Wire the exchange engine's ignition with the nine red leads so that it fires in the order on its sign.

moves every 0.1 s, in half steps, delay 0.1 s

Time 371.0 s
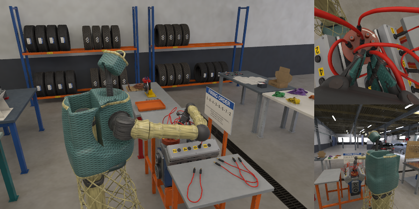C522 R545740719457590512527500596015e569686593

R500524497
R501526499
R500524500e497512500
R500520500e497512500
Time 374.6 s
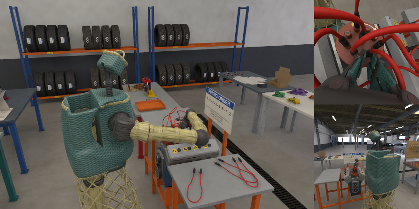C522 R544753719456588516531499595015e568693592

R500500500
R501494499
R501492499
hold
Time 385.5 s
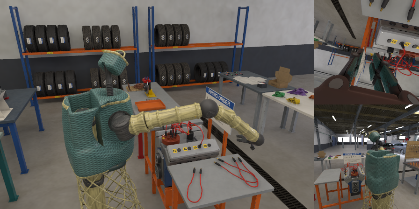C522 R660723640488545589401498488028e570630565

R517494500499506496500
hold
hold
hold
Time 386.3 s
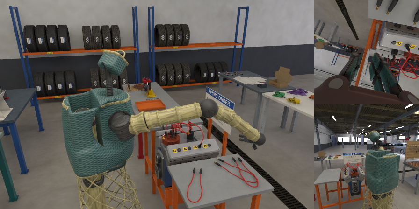C522 R663724640493545589400500492028e570630566

R499554501
R499572501
R499582501
R497590500
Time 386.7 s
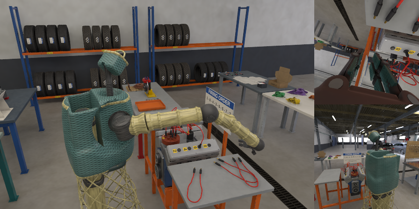C522 R663739640492545589400500491028e573642568

R497590500
R497580500
R499564501
R499542501
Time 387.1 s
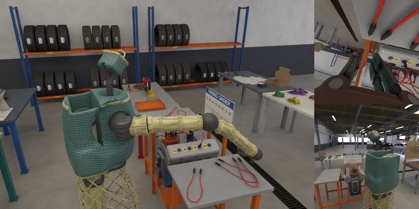C522 R663756640492545589400500491028e574657569

R499524501
R499508501
R497504500
hold
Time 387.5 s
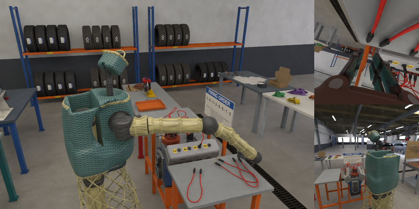C522 R663760640493545589400500492028e574660570

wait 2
R500506503
R503518506500502500500
R504532507
R507542507500502500500
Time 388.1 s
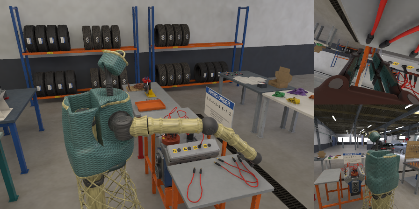C522 R663762640493545589400500492028e574662570

R504542507500502500500
R503532506500502500500
R500518503
R499510501
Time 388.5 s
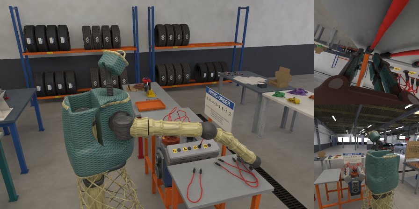C522 R665771641494546589400500493028e574672573

hold
R499502501
hold
hold
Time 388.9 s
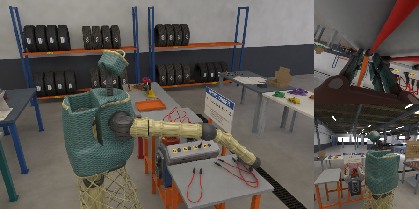C522 R665771641494545589400500493028e574673573

hold
R499500501500500500472
hold
hold
hold
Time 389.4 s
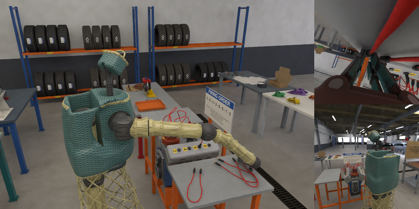C522 R665771641494545589400500493015e574673573

hold
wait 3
R499492501
R497482500499500499500e503474506
R493464496499498493500e504448499
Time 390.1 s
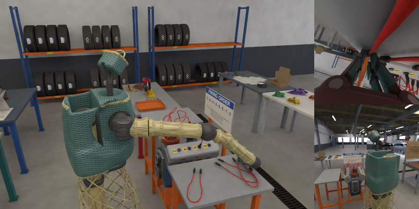C522 R665771641494545589400500493015e574673573

R486450491497496489500e505426482
R472438480495492480500e502400465
R457432470495488472500e495380457
R441434459492486463500e488372442
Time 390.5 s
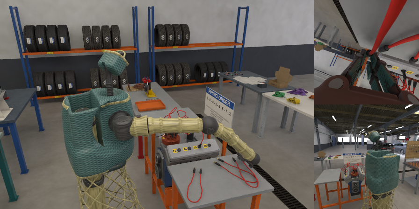C522 R662762639496547588401509491015e574657569

R431438455491482459500e477374428
R424440454489480457500
R421446459489480455500
R418456476488478453500
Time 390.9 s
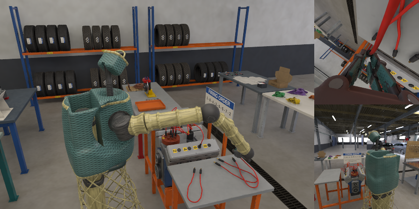C522 R648749630502553585409537479015e570630554

R414468494487478455500
R411480517487478457500
R406488532485476456500
R402492542484476457500
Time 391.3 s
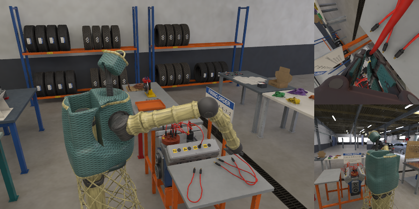C522 R627742630509559580434564461015e561615534

R402496545484476457500
R403496547485476459500
R402496548485474459500
R403496547484474460500
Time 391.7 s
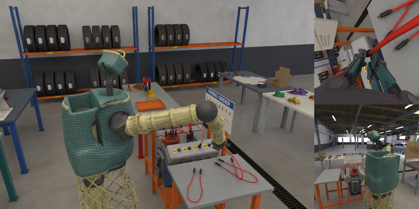C522 R608741639515564575461574445015e559618523

R404496548482474462500
R403494549481474460500
R404494548481474463500e513528510
R406498547481474463500e518516530
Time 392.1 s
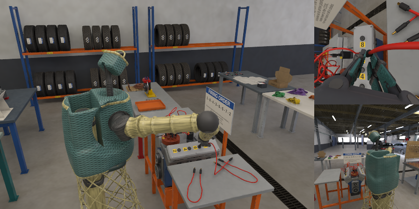C522 R588740649521569569495572430015e559628515

R412502544482476464500
R424512543485478470500
R440522539486482477500
R460536530489486483500
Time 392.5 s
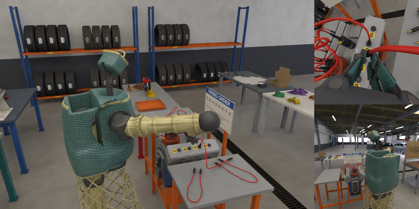C522 R569741658528572564525559423015e564631525

R476546526493492487500
R487546521496494493500
R494538514496496496500e512534527
R496526510497498497500e508526517
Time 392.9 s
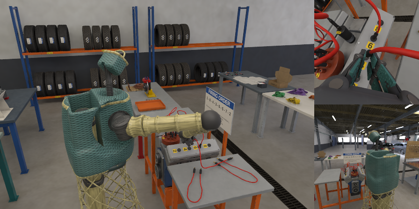C522 R563751665530573562537551422015e569637537

R497516506e506512509
Re501508504
R499504501
hold
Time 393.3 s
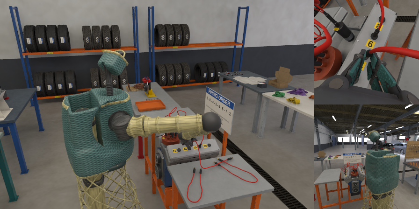C522 R563754666531573561538550422015e570640538

hold
R499498501499500499500
hold
hold
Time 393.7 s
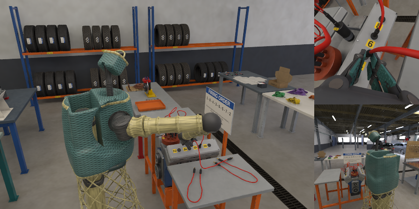C522 R563754666531573561538549422015e570640539

hold
R497510506
R493522513
R491528517501500499500
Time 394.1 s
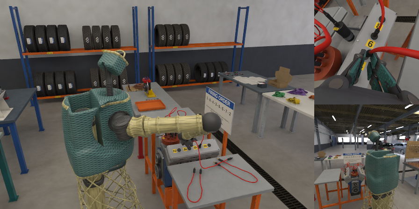C522 R563755666531573561538549422015e570640540

R493526515
R498516510
R500508506
R501502504
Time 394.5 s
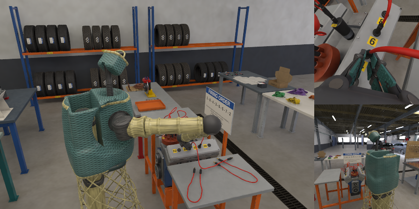C522 R561760669532572561538549422015e571646543

R501502504
R500504506
R499506504
R497508506
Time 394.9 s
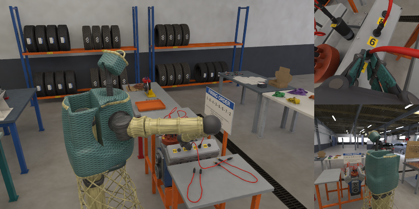C522 R562761670532572561538549422015e572647544

R497510506
hold
R498510507
hold
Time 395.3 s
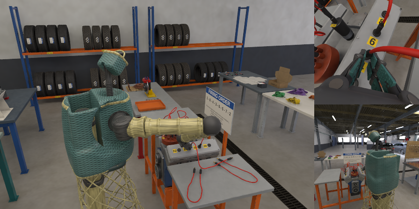C522 R561761670532572562538549422015e572648544

R499504504
hold
hold
R497516511
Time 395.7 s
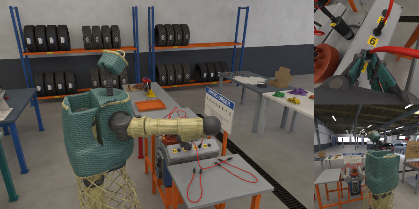C522 R561762670532572561538549422015e572648545

R495526518
R495532521
R495530518
R495534521494496503500
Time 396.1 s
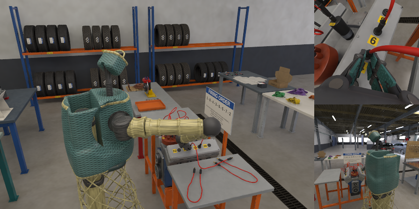C522 R561764671535571562538549422015e572651546

R495536524490496504500
R497536525493494510500
R498536524498492513500
R501500504499502499500 B500500500
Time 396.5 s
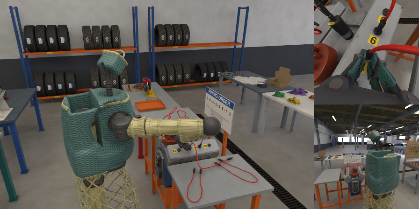C522 R561765672534571561539549422015e573651548

hold
R501496504497500497500
hold
R500498503
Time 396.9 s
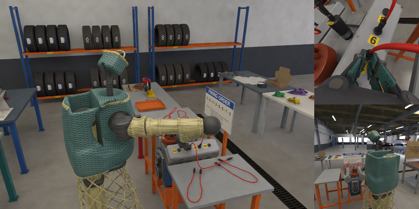C522 R561765672536572560538547420015e573650549

R501496501501498501500
R503494497501496504500
R501492499503494506500
hold
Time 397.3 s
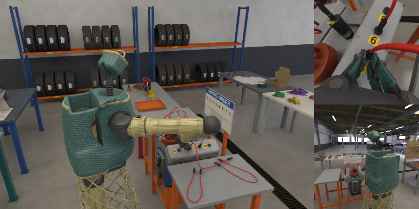C522 R561764672532572561539548422015e572649548

hold
hold
R499498504500508503500
R498504510498518507500
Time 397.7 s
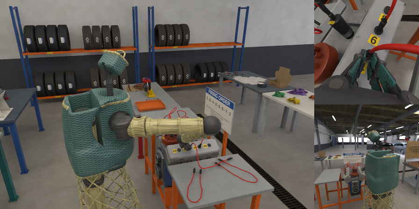C522 R561764672532573560537549421015e572649548

R497510514498520510500
R497518517500512508500
R501526513504478490500e502532487
R503532509507450476500e498542466
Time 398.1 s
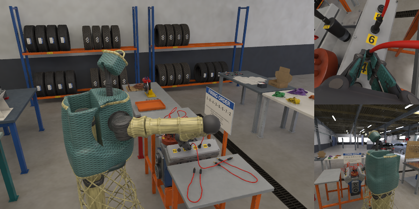C522 R561764672536574557528550418015e573649551

R500528517500484497500e503516506
R494522525490530524500e507490565
R495526524491506508500e505494540
R500530514502462484500e498520475
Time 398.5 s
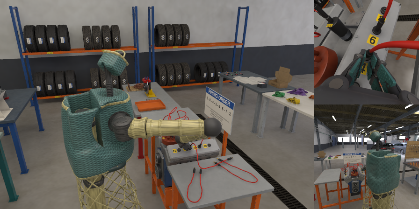C522 R561765672536573558531549419015e573652551

R500526517499486501500e500512494
R495522524491528525500e506490550
R497524523494504511500e504496533
R501530513504460487500
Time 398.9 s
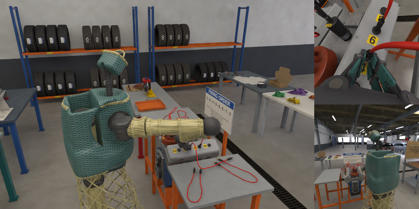C522 R561765672537573558531549418015e573651551

R501526516501486501500
R495522524491532525500
R494522525491522520500
R497526517500484500500
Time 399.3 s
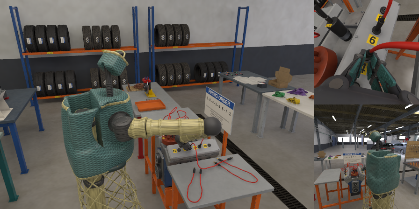C522 R561765673537573557530549418015e573650553

R501516507501476496500
R503504503
R503496500
R501490499
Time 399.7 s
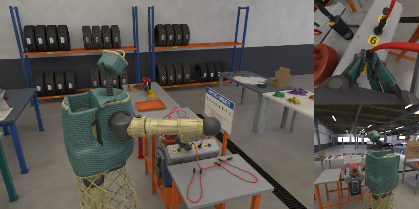C522 R562765672533572561538549422015e573649548

Re499496493
R501490499
hold
hold
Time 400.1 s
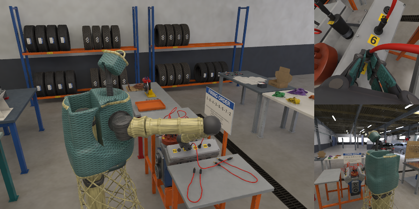C522 R562765672532573561539549422015e572649548

R500498503500508503500
R498504510500516508500
R498512516498520510500
R497520517500512508500
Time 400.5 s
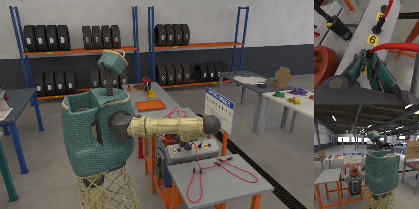C522 R561764673535575557529549418015e573649551

R501528513504478490500
R504534510507450476500
R500530517499486499500
R495524527490530524500e508494560
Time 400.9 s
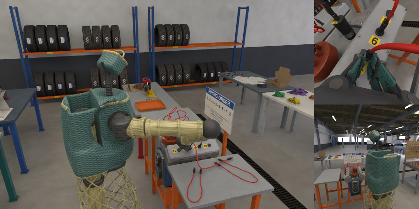C522 R561765672533569564543549424015e573652548

R497528525494506508500
R503532517503462486500
R501530518499486501500
R497524525491528525500
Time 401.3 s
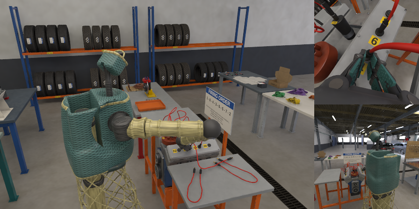C522 R562765672533568566546549426015e572653547

R498528524494504511500e504504524
R501532516503462489500e499526470
R500530517501486501500
R495524524491530525500
